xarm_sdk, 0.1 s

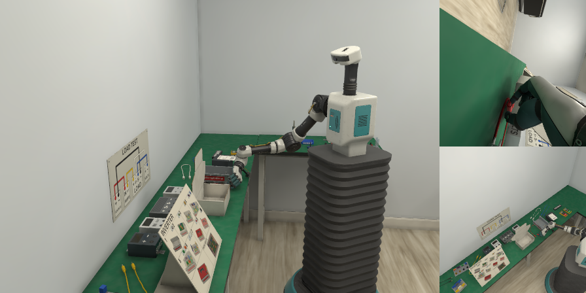R 516 -349 11, 83 10 -54, -9 99 4, 8, tips 14 30 124, 15 63 126, 6 44 75, -10 40 67, -21 39 60. Base. Camera 1325 1625 920, -35 -89 -30, -93 37 -1
arm.set_servo_cartesian([515.6, -349.1, 10.8, 175.4, 57.0, -178.6])
arm.set_gripper_position(72)
arm.move_thumb(14.0, 30.3, 124.3)
arm.move_index(15.1, 63.2, 125.6)
arm.move_middle(6.4, 43.8, 74.6)
arm.move_ring(-9.7, 40.4, 66.5)
arm.move_little(-21.4, 39.2, 59.8)
base.move(0.0, 0.0, 0.0)

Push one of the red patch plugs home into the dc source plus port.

arm.set_servo_cartesian([515.5, -349.1, 8.4, 175.3, 56.9, -178.7])
arm.set_gripper_position(74)
arm.move_thumb(15.2, 30.4, 124.5)
arm.move_index(14.6, 63.8, 125.6)
arm.move_middle(6.3, 44.3, 74.5)
arm.move_ring(-9.7, 40.4, 66.7)
arm.move_little(-21.1, 38.6, 59.3)
base.move(0.1, 0.1, 0.0)
